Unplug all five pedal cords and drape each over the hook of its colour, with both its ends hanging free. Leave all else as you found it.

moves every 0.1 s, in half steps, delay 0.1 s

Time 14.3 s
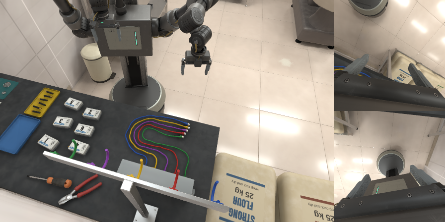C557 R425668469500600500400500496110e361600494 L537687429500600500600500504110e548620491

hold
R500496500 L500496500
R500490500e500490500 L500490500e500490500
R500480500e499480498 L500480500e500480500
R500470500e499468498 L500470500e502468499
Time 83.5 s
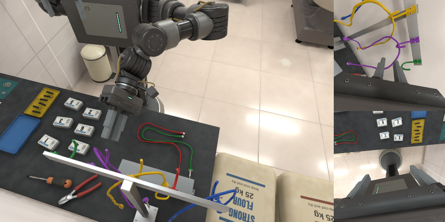C557 R410608421500600500401500513110e351541457 L465621305475539411441421482023e538593397

L500584560529510473500
L500590555529512473500
L498594556529514473500
L500592555528514476500e487502491
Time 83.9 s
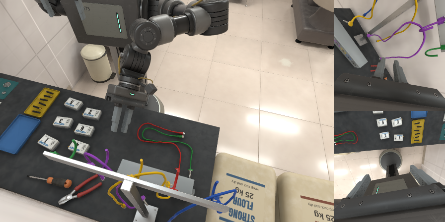C557 R410608421500600500401500513110e351541457 L466636318478559422426438474023e537590397

L498592556528516476500e484502490
L498590556529516477500
L499592558529516477500
L499590558528518480500
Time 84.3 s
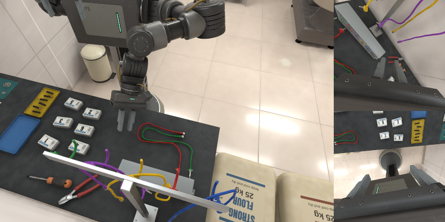C557 R410608421500600500401500513110e351541457 L466655329482576437414457473023e534592395

L500590557528520480500
L500588557528520480500
L499590558531520481500e472520478
L499588558530520484500
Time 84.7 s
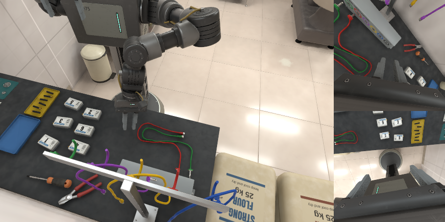C557 R410608421500600500401500513110e351541457 L466673340487588455406475478023e530596391

L499586558530520484500
L501586559530520484500
L499586558531520486500
L500584557530520488500
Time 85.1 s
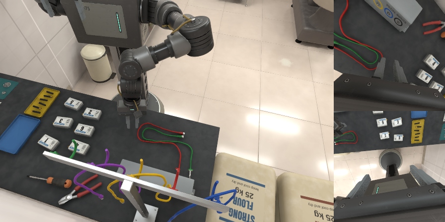C557 R409608421500600500401500513110e351540457 L466691352494597476401490488023e525602386

L500576551527520492500
L502566546523518493500e475534485
L498546534518512496500
L499528522512508497500
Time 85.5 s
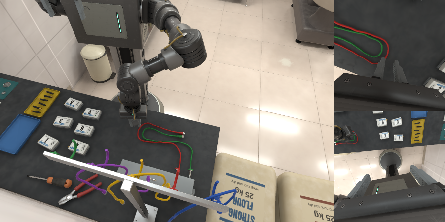C557 R410608421500600500401500513110e351540457 L466707363499600495400499501023e520611382

L500512509
hold
L500500500
hold
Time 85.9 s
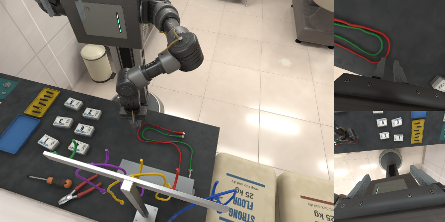C557 R409608421500600500401500513110e351541457 L466711366500600500400500504023e518613382

hold
hold
L501510493
L501522484
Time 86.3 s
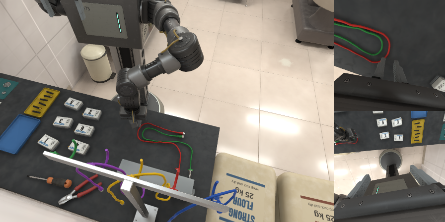C557 R410608421500600500401500513110e351541457 L466710366500600500400500504023e518613382

L502538477
L501544475500502500500
L500542482
L501528493
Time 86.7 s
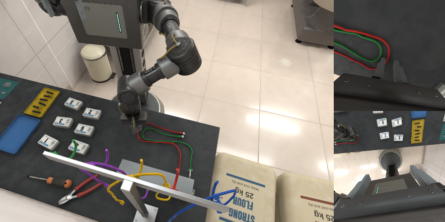C557 R410608421500600500401500513110e351541457 L467717362500600500400500505023e516618380

L500514500
hold
hold
L500500500500500500477
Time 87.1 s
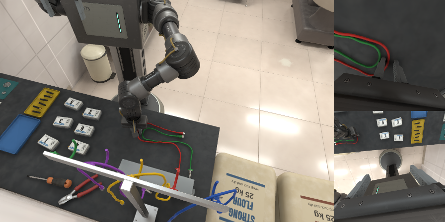C557 R410608421500600500401500513110e351541457 L467721361500600500400500505023e515620380

hold
hold
hold
hold
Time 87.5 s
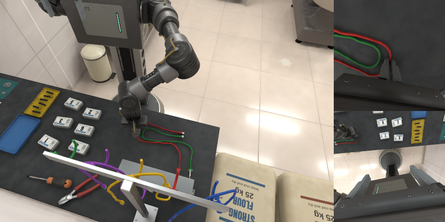C557 R410608421500600500401500513110e351541457 L467721361500600500400500505005e515620380

hold
L498496501
L500484500496496502500
L501468497490492502500
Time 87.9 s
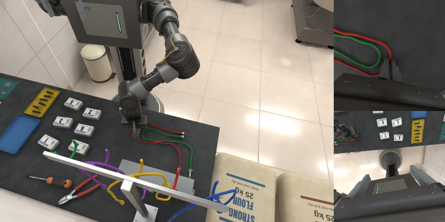C557 R410608421500600500401500513110e351541457 L467721361500600500400500505005e515620380

L506442490483484506500
L515418484477478508500
L524406476474474510500e554440530
L528404469474474510500
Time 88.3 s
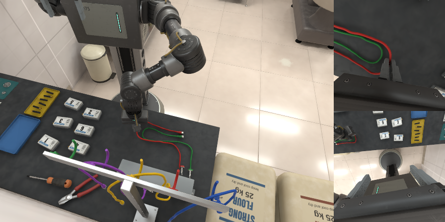C557 R409608421500600500401500513110e351541457 L468710359497599489400496495005e522614383

L529404464473474513500
L531404463474474515500
L529406464475474516500
L529404464475474516500
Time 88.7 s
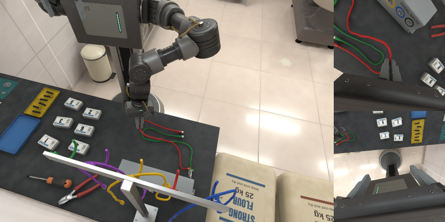C557 R409608421500600500401500513110e351541457 L474691352492595470404485479005e534604390

L530404466474476519500e550466545
L530404466474476521500
L530404466474476521500
L530402466474478521500
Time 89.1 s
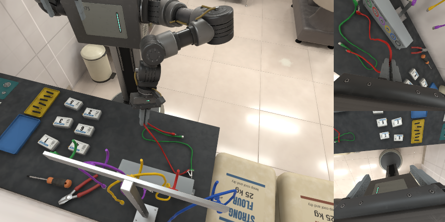C557 R410608421500600500401500513110e351540457 L480671345486586452412467466005e545597399

L529402464475478523500
L529402464476480524500
L530404460475480527500e537494540
L528408456475480527500
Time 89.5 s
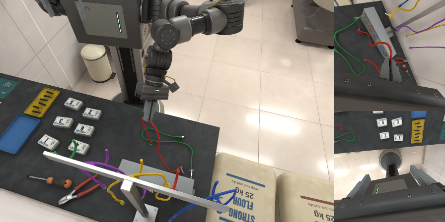C557 R410608421500600500401500513110e351540457 L486651338482574436424448461005e553595407

L526412452475482527500
L525416446475484527500
L525422440478484528500
L522422434477484531500
